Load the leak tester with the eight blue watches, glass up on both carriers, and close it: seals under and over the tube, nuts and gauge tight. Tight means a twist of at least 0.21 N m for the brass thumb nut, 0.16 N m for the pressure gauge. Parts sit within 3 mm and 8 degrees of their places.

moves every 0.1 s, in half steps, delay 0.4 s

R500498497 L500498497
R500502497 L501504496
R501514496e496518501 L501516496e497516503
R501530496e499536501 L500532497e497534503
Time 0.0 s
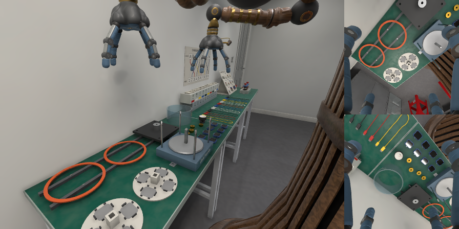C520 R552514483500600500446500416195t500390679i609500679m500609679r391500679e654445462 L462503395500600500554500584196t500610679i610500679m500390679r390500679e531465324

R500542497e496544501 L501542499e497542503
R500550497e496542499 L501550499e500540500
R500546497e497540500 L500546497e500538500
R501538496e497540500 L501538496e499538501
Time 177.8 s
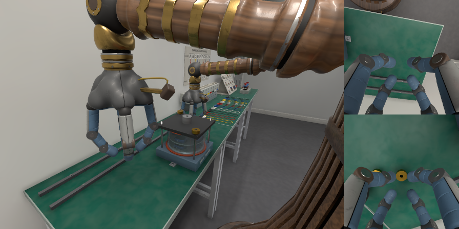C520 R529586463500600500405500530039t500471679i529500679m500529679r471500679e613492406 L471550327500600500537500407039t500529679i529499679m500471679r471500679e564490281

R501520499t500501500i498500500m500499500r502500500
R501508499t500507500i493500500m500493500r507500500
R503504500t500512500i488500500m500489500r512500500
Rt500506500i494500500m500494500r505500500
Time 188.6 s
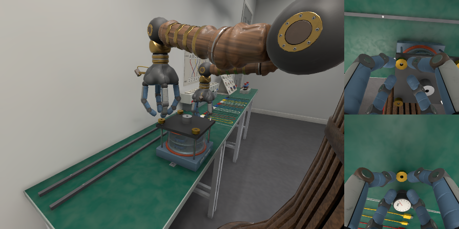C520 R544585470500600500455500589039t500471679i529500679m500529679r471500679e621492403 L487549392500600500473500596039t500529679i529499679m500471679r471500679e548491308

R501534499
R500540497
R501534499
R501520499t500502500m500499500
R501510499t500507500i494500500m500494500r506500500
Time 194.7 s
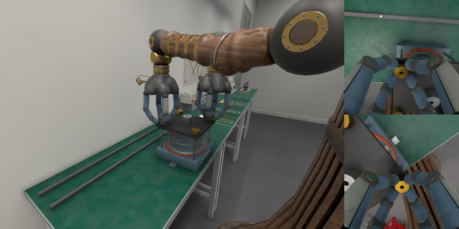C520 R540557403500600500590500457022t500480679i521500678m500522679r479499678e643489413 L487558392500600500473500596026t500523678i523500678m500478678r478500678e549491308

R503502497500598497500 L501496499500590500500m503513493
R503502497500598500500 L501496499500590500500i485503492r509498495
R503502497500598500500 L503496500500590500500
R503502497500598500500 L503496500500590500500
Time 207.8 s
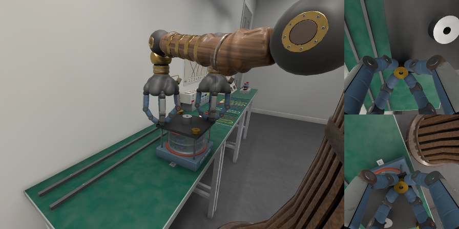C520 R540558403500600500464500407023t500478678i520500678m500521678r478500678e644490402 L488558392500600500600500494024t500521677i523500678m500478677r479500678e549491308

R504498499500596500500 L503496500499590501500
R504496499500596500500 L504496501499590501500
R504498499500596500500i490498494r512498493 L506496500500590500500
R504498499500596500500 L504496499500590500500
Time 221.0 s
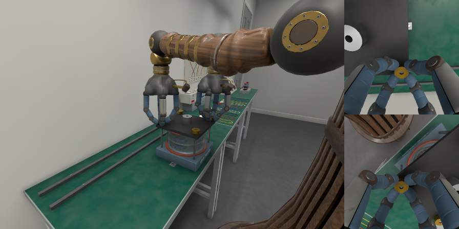C520 R540558403500600500425500566023t500478678i521500677m500521677r478500678e643489392 L487558392500600500498500400023t500521678i521500679m499479679r479500679e549491308

R506498497500596500500 L506498497499590501500
R504498496500596500500i491499496r511498495 L506498497500592500500i485500492m503515492r514498492
R504498496500596500500t500504498i496500498m499495497r505499497 L503498497500592500500t500496498i493500497m502507497r507499497
R504498496500596500500t500500501i500501500m500501500r500501500 L503498497500590500500t500499500i500499500m500499500r500499500
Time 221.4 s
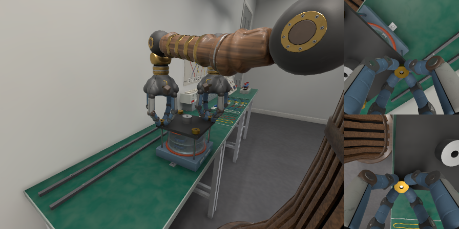C520 R540559403501600500491500600023t500478678i521500677m500521677r479500677e643489387 L487558392500600500434500425023t500521678i521501679m500479679r479500679e549491308

R504498496501582501500t500499500i501500500r499500500e497500486 L503498497500578500500t500501500i501500500m500499500r499499500
R503498497501546501500t500499500i501500500m499502500r498500500 L503498497500546500500t500501500i501500500m500498500r498499500
R503498497500500500500t500498499i502500500m499502500r498499500 L503498500499502501500t500502499i502500499m501498499r498499499
R501500499499448499500t500497500i503501500m499503500r496500500 L503500500499452501500t500503499i504500500m500496500r498499499
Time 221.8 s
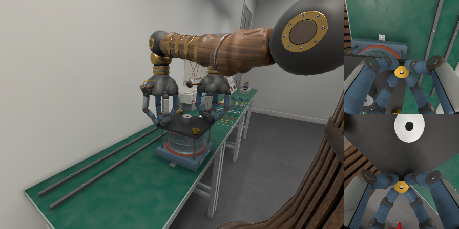C520 R540559403501600500554500584024t500478678i522500678m501521677r478500678e642489383 L487558392500600500403500477024t500522678i522501679m500479679r479501679e549491308

R501500499500414500500t500496500i503501499m500503500r496500500 L501500499500420500500t500507499i508500500m500492500r493499499
R501498499500402500500 L501498499500408500500t500507500m500493500r494500500
R503498500500402500500t500498500i503500500m500503500r497500500 L500498500500406500500t500503501i504500500
R503500500500402500500t500498500i503500501m500503501r497500501 L500498500501408501500
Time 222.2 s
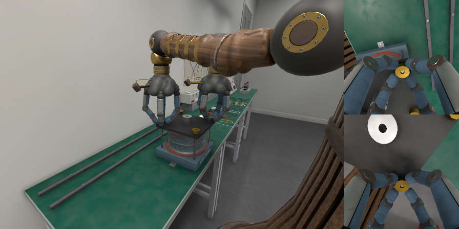C520 R540558403501600500563500578030t500475678i525500678m500524677r476500678e642489383 L488558392499600500401499488030t500526678i524500679m500477679r476500679e549492308

R501500499500402500500m500503501 L501498499501408501500
R501498499499402499500t500498501 L503498497500408500500
R501498499499402499500i501500501m500502501 L501500499501408499500
R501500499500402500500 L500500500501408499500
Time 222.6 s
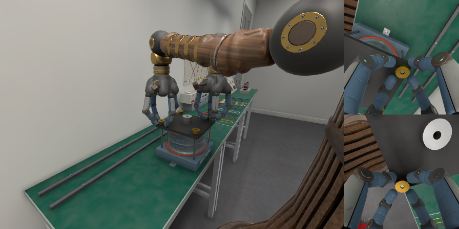C520 R540558403500600500492500600036t500472678i528500678m500528677r472500678e643489388 L488558392499600500433499426042t500531679i530500679m500470679r470500679e549492308

R501500499500404500500r499500500 L501498499500408500500
R501498499500404500500 L501498499500406500500
R500498500500402500500 L501498499500406500500
R501500499499402499500 L501498499500408500500
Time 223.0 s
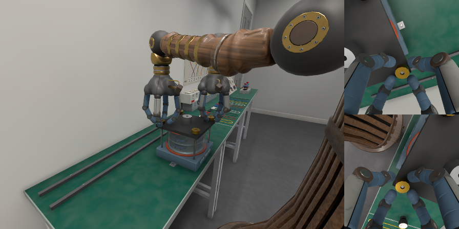C520 R540558403500600500425500566041t500470679i530500679m500530679r471500679e644490392 L488558392500600500499500400042t500531679i530500679m500470679r470500679e549492308

R501500499499402499500 L501498499501408501500
R500498500500402500500 L501500499501408501500
R501498499500404500500 L501500499500408500500
R501498499500404500500 L501498499500408500500
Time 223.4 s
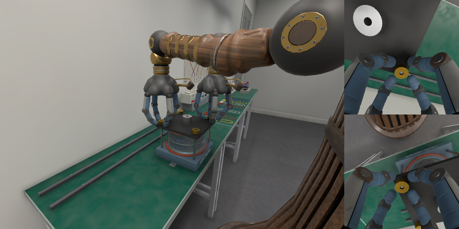C520 R540558403500600500400500505041t500469679i530500679m500530679r470500679e644490396 L488558392500600500559500419042t500531679i530500679m500470679r470500679e549492308

R501500499499402501500 L501498499501408501500
R501500499499402501500 L501498499501408501500
R501498499500402500500e498498527 L501498499501408499500
R501498499500402500500 L501498499501408499500
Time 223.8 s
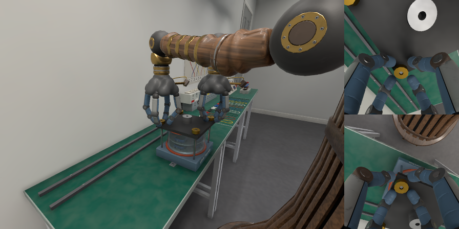C520 R540558403501600500424501434041t500470679i530500679m500530679r470500679e644490400 L488558392500600499598500479042t500531679i530500679m500470679r470500679e549492308

R501500499500402500500 L501500499500408500500
R501500499500404500500 L503500497501408501500
R503498497500404500500 L503498497501408501500
R503498497500408500500t500503500i497500500m500497500r502500500 L501498499500414500500t500497500i497500500m500503500r502500500
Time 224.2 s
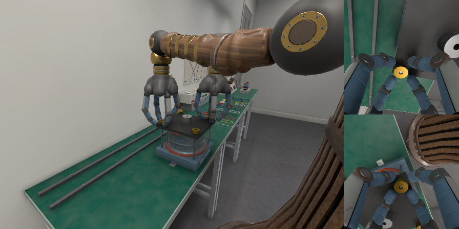C520 R540558403501600500501500400041t500470679i530500679m500530679r470500679e644489406 L488558392500600500583500556042t500531679i530500679m500470679r470500679e549491308

R501498499500440500500t500509500i491500500m500492500r508500500 L500498500500444500500t500491500i491500500m500508500r508500500
R501500501500476500500t500513500i487500500m500488500r511500500 L501500499500476500500t500488500i487500500m500512500r511500500
Rt500506500i492500500m500492500 Lt500492500i495500499m500508500
Rt500502498i496500497m500496497r503500498 Lt500498498i495500497m500504498r504500498
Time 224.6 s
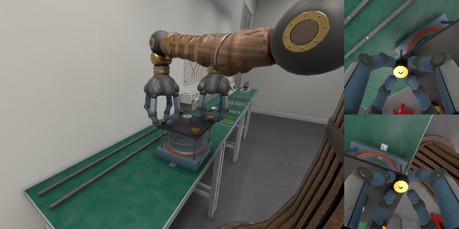C520 R540558403501600500569499427040t500470679i530500679m500530679r470500679e643489410 L488558392500600500526500596041t500530679i530500679m500470679r470500679e549491308

Rt500505495i492500494m500492494r507499494 L503500497t500495495i490500493m501508494r506500495
R503500497t500509494i488500492m500488492r512499492 Lt500493495i486500493m501511493r508500494
R503498497500506500500t500511493i486500491m500487492r514500491 L501498499500506500500t500492496i487500493
R503496497501540501500t500515491i480500487m499481488r520500488 L503496497500540500500t500488493i480500489m501517490r515499491
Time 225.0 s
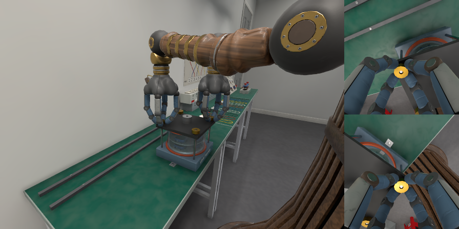C520 R540558403501600500576499435025t500477680i522500680m500522680r477500680e643489411 L488558392500600500516500599025t500522680i524500680m500477680r479500679e549491308

R503496497501574501500t500510495i486500492m499487493r514500493 L503496497500574500500t500490494i483500491m501515492r513499493
R503494497500588500500t500512494i484500491m499485492r516499491 L503496497500588500500t500489494i481500490m501516491r514499493
R501494499500592500500t500514493i482500490m500483490r519499490 L501496499500592500500t500487493i479500488m501518489r516500491
R501496499500592500500t500516491i480500488m500480488r521500487 L501496499500592500500t500485492i476500486m500522487r519500489
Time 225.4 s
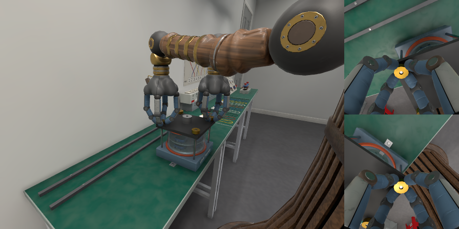C520 R540559403501600500567500426022t500478678i520500677m501520677r478500677e644489410 L488559392500600500529500596023t500521678i522500678m500479678r479501677e549491308

R501496499500590500500 L503496500500590500500i475500485r519500488
R501496499500590500500t500515491r521499487 L503496500500590500500
R503496497500590500500r521499488 L503496500500590500500m501522487
R503494497500590500500 L503494500500590500500
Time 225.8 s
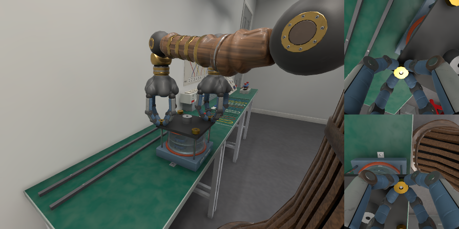C520 R540559403501600500503500400022t500479678i520500677m500520677r478500677e644489406 L487559392500600500584500554023t500521677i522501678m500479677r480500677e549491308

R504494499501590499500 L503494500500590500500
R504496499501590499500 L503496500500592500500
R504496499500590500500 L504496499500592500500
R504494499500590500500 L504494499500590500500
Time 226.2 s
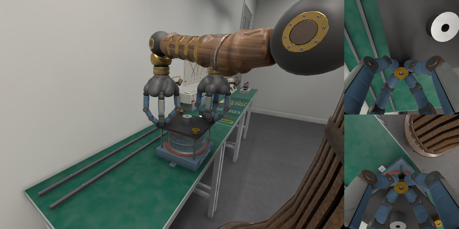C520 R540559403500600500437500422022t500479677i520500677m500520677r479500677e644489401 L487559392499600500599501487022t500520677i522500678m499479678r480500677e549491307

R504496499500590500500e496502490 L503496500497590500500
R504496499500590500500 L503496500499590501500
R504494499501590499500 L504496499500590500500
R504496499501592499500 L504496499500590500500
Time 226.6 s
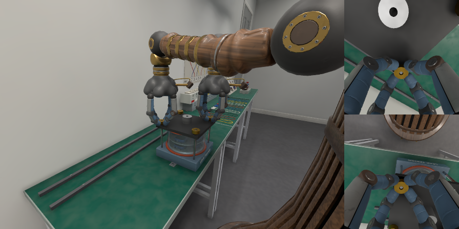C520 R540559403501600500402501481022t500479677i520500677m501521677r479501677e644489397 L487559392500600500567501425022t500520677i521500678m499479678r480500677e549492307

R504496499500590500500m498479488r521497488 L504496499500590500500i477501486m503522486
R504494499501590501500 L504496499500590500500
R504494499501582501500 L504496499499584501500
R504496499500572500500 L504494499499574501500
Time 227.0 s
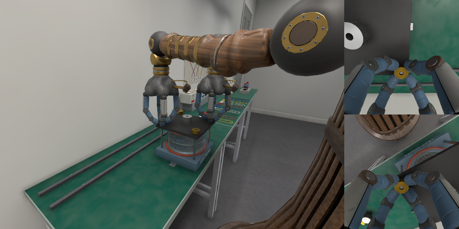C520 R540559403501600500414501550022t500479677i520500677m501521677r479501677e643490394 L487559392500600500502500400022t500520678i521500678m499479677r479501677e549492307

R504496499500568500500 L504494499500568500500
R503494497500568500500 L504496499500566500500
R503494497500568500500i478503487m494480488r519494488 L504494499500566500500t500485491i477503486m505521487r520498488
R503496497500566500500 L504494499500568500500
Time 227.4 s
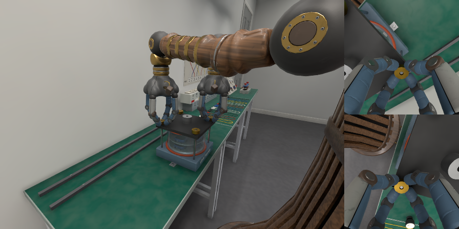C520 R540559403500600500460500592022t500479677i521499677m502520677r479502677e643489390 L487559392499600500442500419023t500521678i521500678m498479677r479501677e549492308

R503496497500568500500i477506487m490479488r518491489 L503496500500568500500i478505487m508521487r521495488
R501494499500568500500 L503494500500568500500t500484490i478508487m511521487r521492488
R504496499501568499500i478509487m487480488r519487488 L504494499500568500500i477511486m514521487r520489489
R506496497501570499500i481513488r521483487 L504494499500568500500i477514486m516521487r519486489
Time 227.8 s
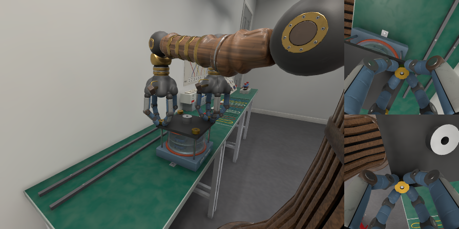C520 R540559403500600500511500599022t500479677i521496677m506521677r480504676e643489386 L487559392500600500409500458023t500521678i520497677m494479677r478505677e549492307

R507494496500570500500t501515492i482516489m484481489r521480487 L506494497500570500500i476514485m518521487r518484490
R507494496501568501500t501515492i482518489m483482489r521478487 L504494499500568500500i478514486r518484489
R504494496500546500500t501515491i482519488m481482488r521478486e497498494 L504496499500546500500
R506496494500518500500 Lm508521488
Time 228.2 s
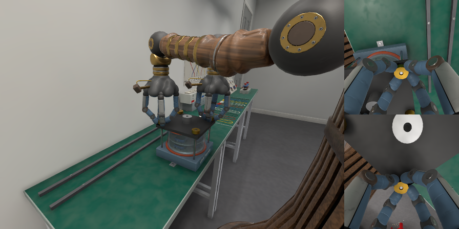C520 R540559403501600500553500585020t500479677i519492676m508519676r480509676e642489383 L487559392500600500400500502021t500520677i520495677m492479677r480508676e549492308

Rt501516491i482513489m482483489
Rt501516491i485502492m483484490 Lm506520488r518493489
Rt501514492i488500493m486486491r521490487 Lt500487493i479506488m503517490r515496491
R503494492t500506497i495500497m496494497r509496496 L503496497t500494497i491503495m502507496r507498496
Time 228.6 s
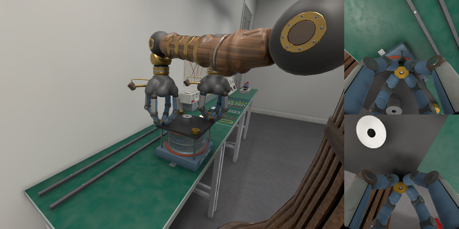C520 R540559404500600500582500557021t500478678i518505676m505518676r478506677e642488380 L487559392500600500408500540022t500521677i521501678m501480677r480500677e549491308

Rt500499500i500501500m501500500r499500500 L503494497t500501500i501500500m500499500r499500500
Ri501501500m500501500
Rt500498500i501500499m499501499r498499500 L503496497500502500500t500501500i501500500m500498500r499499500
R503496494t500498500i501500499m498501499r498499500 L501496499t500501499i501500499m500498499r498499499
R503494497t500496500i502500499m498502499r496499500 L501494499t500503499i503500499m500496500r497499499
R503484497t500497500i501500499m498502499r497500500 L501486499i503500500
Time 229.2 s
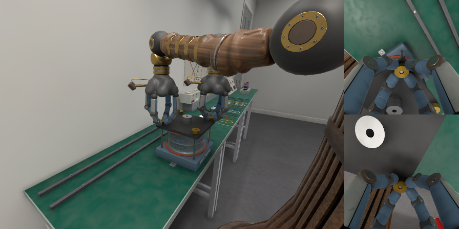C520 R540559404500600500582500557024t500476678i520506677m506520677r477507677e642488380 L488559392500600500408500540025t500523678i523500679m501479677r479500677e549491308

R503470500t500499500i499500498m499500499r499500500 L500474497
R503462514500504500500t500495500i508497501m498508501r494498501 L497470483500492500500t500501501i503500501m500497501r497500502
R504460533500510500500t500489500i515496502m497515502r488496501 L493472467500484500500t500501501m499497501r497501502
R508482562501516499500t500489500i515495503m497514502r488496501 L486482441500468500500t500501501r497501502
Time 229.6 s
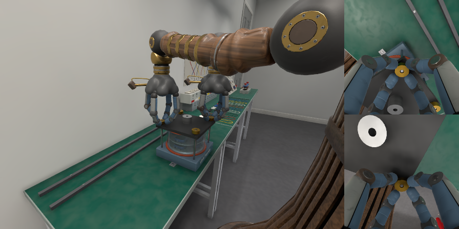C520 R540557403500600500582500557030t500473678i523507676m505523676r474505677e642488380 L488557392500600500409500541031t500526677i525500678m501476677r476499676e549491308

R512512592500524497500m498510502r492497501 L479490414500450500500t500501501m499498501r498500501
R515532609500532500500i505498501m498504501 L474496394500432500500r498500501
R516542616500540500500t500499501m499502501 L472496387500418500500t500501500e533500456
R516546619500544500500r499499500 L471496385499410499500
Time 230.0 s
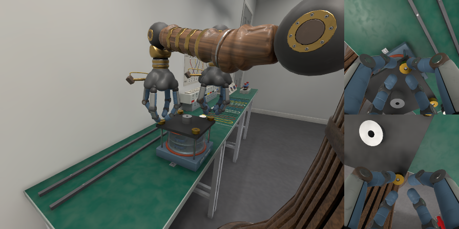C520 R541550409500600500585500552048t500465678i532503677m502533677r466503678e640488380 L486552387499600500405499532036t500528678i528501678m501473678r473500678e552492304

R515546620503546500500 L472494387499408499500
R516546619503546500500 L472494387499412501500
R516546619501546501500 L472496390499420501500
R516546619503544500500 L477496402497436500500
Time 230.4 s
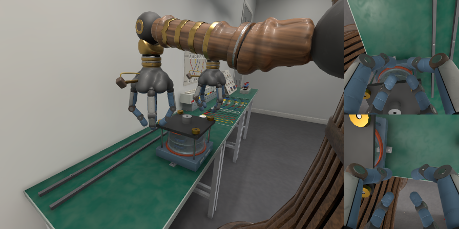C520 R544558433501600499596499527059t500460679i539501678m500539679r461501679e633490384 L480550363500600501403500476038t500529679i528501679m500472678r471500679e560492295

R515544617503540500500 L481496421497456500500
R513540605503530500500 L488498445500476500500
R512534589503520500500 L495498466500488500500
R509522564503514503500 L499498482
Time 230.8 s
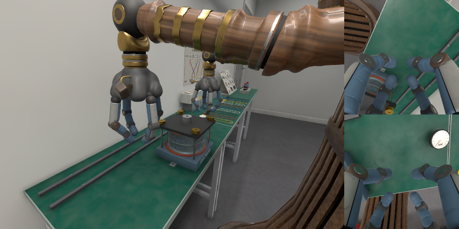C520 R547569461501600499600499492060t500460679i539501678m500539679r461500679e623492394 L474549338499600501438500422039t500529679i528501679m500472678r471500679e567491291

R507512538 L500498494
R504506516503502500500
R501500504
hold
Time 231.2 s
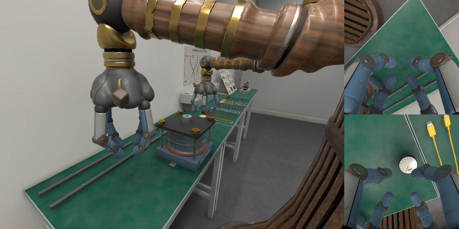C520 R549577481501600499596498472060t500460679i539501678m500539679r460500679e616492404 L471549328500600501452501412039t500529679i528501679m500472678r471500679e568491290

hold
hold
hold
hold
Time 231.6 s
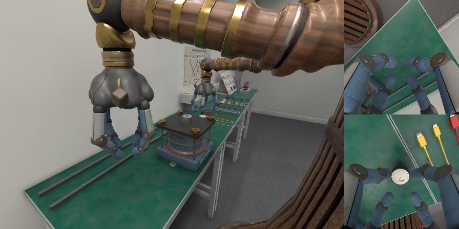C520 R550579487501600500595499468060t500460679i539501678m500539679r460500679e615492408 L471549327500600500452500412039t500529679i528501679m500472678r471500679e568491290

R501500499 L501500499
hold
hold
R499514499
R496530499
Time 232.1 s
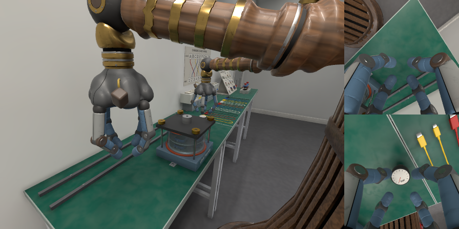C520 R550579487501600500595499469060t500460679i539501678m500539679r460500679e615492407 L471549327500600500452500412039t500529679i528501679m500472678r471500679e568491290

R499538499500498503500
R501540499
R501532499
R500518497t500504500i498499501m500497500r503500500
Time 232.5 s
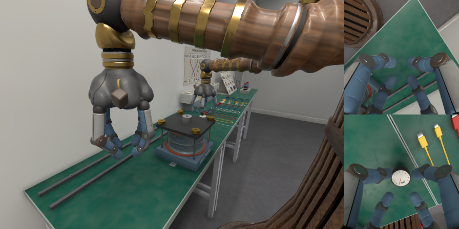C520 R549583486501600500595499469060t500460679i539501678m500539679r460500679e614491408 L471549327500600500452500412039t500529679i528501679m500472678r471500679e568491290

R501508499t500509500i493499501m500491500r508500500
R501502499t500513500i489500500m500488500r512500500
Rt500503500i494500500m500495500r505500500
Rt500503497i495500497m500495497r504500497
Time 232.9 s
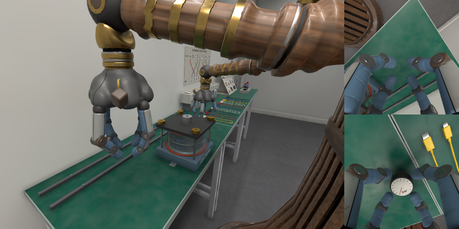C520 R549589487500600500595500469059t500460679i539501678m500539679r461500679e613491409 L471549327500600500452500412039t500529679i528501679m500472678r471500679e568491290

Rt500507495i490500494m500488493r509500494
Rt500511495i486500493m500485492r513500493
Rt500510496r512500495
R501496499i488500495m500487494
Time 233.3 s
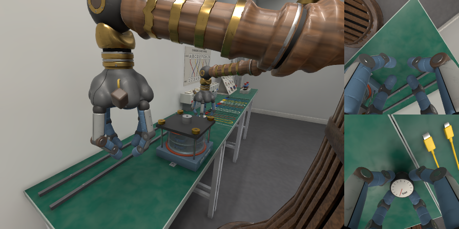C520 R549590486500600500595500469046t500467679i533500680m500533680r467500679e613491409 L471549327500600500452500412039t500529679i528501679m500472678r471500679e568491290

R501482499500498500500
R500466497500490500500
R494446483500462500500
R489434466500430500500
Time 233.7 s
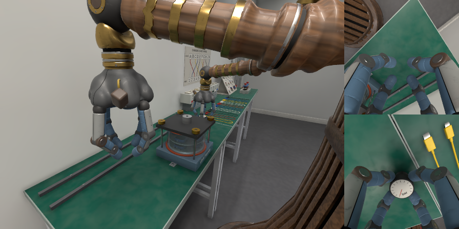C520 R549590486500600500595500469044t500468678i532500678m500532678r468500678e613491409 L471549327500600500452500412039t500529679i528501679m500472678r471500679e568491290

R485440453501410499500
R479452445501400499500
R478466440499398499500
R479474445499398499500
